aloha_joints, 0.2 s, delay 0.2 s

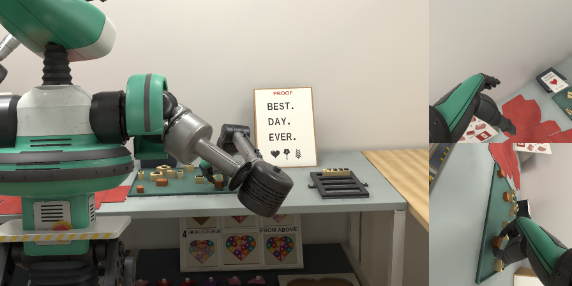R joints -34 48 40 136 71 -54 -61, 406 -353 28, 46 -26 -85, 49 87 0, 10, tips 16 30 124, 16 66 125, 7 45 63, -10 43 56, -22 42 50. L joints 115 15 -55 73 58 -108 46, 587 51 401, 0 0 -100, -100 0 0, 96, tips 15 12 123, 21 -106 124, 4 -106 125, -13 -107 122, -28 -104 102. Torso joints 186. Base. Camera -1196 -367 551, 97 2 -25, 1 -100 -4
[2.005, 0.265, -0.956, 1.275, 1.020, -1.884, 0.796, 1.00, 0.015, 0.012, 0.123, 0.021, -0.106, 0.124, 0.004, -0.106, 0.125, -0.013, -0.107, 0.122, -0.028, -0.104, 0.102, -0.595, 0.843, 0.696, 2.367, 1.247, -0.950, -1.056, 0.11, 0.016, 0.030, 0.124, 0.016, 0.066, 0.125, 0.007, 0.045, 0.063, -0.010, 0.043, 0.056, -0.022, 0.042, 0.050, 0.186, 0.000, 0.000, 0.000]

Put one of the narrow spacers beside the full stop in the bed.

[2.006, 0.265, -0.956, 1.274, 1.020, -1.884, 0.796, 1.00, 0.015, 0.012, 0.123, 0.021, -0.106, 0.124, 0.004, -0.106, 0.125, -0.013, -0.107, 0.122, -0.028, -0.104, 0.102, -0.596, 0.841, 0.683, 2.360, 1.241, -0.939, -1.062, 0.00, 0.016, 0.040, 0.122, 0.017, 0.056, 0.122, 0.007, 0.045, 0.063, -0.010, 0.043, 0.056, -0.022, 0.042, 0.050, 0.186, 0.000, 0.000, 0.000]
